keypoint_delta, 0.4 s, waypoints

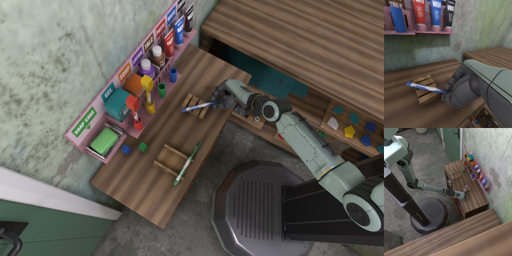R 153 881 457, -51 86 -2, -20 -10 98, 1, tips 19 42 149, 21 71 150, 8 52 89, -13 48 79. Camera 1654, 7 93 37, 100 -7 0

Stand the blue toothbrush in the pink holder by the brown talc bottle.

R500502500499499505501500496t500506500i500495500r500500499
